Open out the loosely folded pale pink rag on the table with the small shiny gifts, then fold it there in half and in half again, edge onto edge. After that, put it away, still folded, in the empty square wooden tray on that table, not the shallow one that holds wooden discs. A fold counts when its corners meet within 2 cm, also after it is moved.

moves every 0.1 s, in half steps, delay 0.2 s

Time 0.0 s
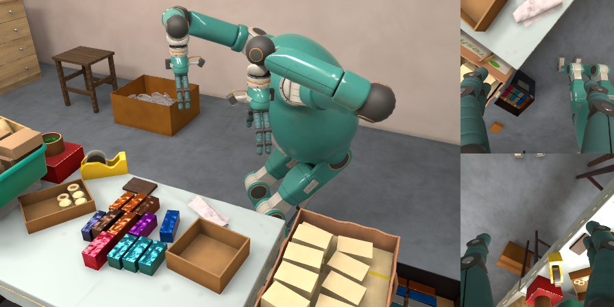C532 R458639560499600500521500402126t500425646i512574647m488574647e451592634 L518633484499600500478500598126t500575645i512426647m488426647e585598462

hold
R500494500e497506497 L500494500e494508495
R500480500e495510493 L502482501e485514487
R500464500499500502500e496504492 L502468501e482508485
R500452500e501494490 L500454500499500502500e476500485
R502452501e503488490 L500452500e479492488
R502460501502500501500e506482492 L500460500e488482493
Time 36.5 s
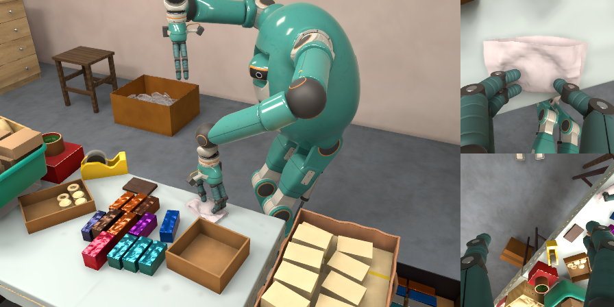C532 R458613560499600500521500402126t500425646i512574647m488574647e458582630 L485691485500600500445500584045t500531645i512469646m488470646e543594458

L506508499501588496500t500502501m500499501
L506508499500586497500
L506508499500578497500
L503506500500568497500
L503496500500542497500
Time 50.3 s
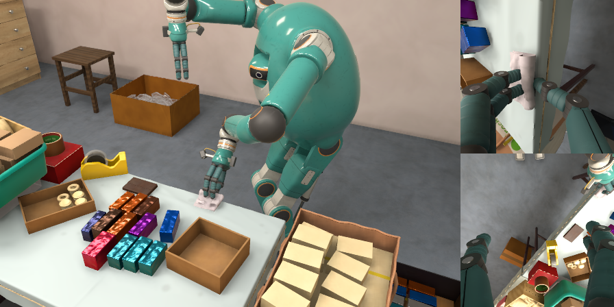C532 R458613560499600500521500402126t500425646i512574647m488574647e458581630 L487694498472574439531567568009t500502645i512475646m488477646e523617469

hold
L500498500i500501500m500501500
L500496500t500497499
L498496499i500501500m500501500
L500496500
Li500501500m500501500
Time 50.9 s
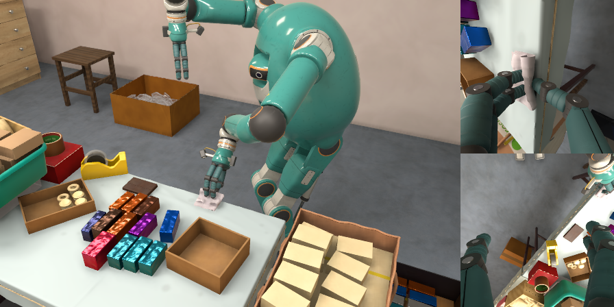C532 R458613560499600500521500402126t500425646i512574647m488574647e458581630 L486693498472574439531567568004t500500644i512478646m488480646e523617469

hold
Lt500499500m500501500
Li500501500
hold
L498494499m500501500
L498486499t500499500i500501500
L498476496
L497470495m500501500
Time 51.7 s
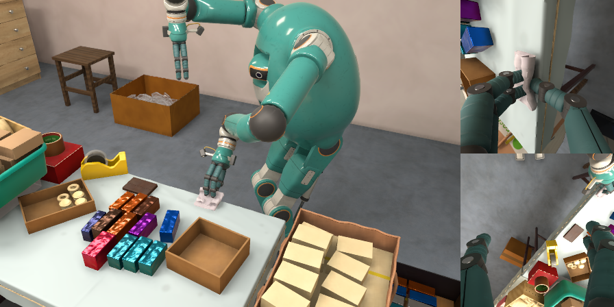C532 R458613560499600500521500402126t500425646i512574647m488574647e458581630 L486691497472574439531567568001t500498644i512480646m488482646e523616468

L498468493i500501500
L496464489t500499500
L491458482501498498500m500501500
L488454477503498497500i500501500
L488460477504500498500m500502500
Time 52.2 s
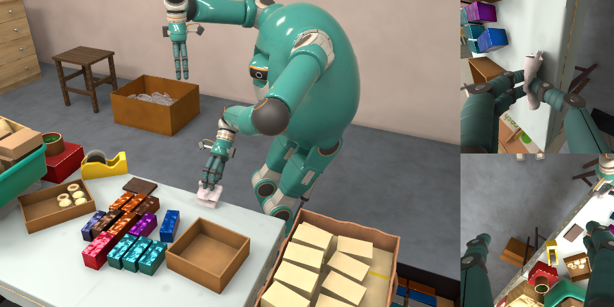C532 R458613560499600500521500402126t500425646i512574647m488574647e458581630 L485682495472575440531566568000t500498644i512481646m488482646e525608466

L491472482504500498500
L496484489
L498494496i500501500
hold
hold
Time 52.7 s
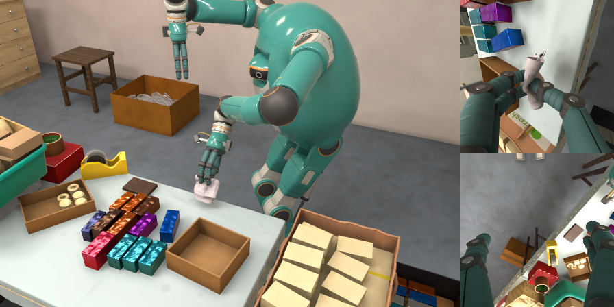C532 R458613560499600500521500402126t500425646i512574647m488574647e458581630 L483675491474577441531564570000t500498644i512481646m488483646e529601463

hold
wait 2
L500476487
L500452472
L499450457
L498464446
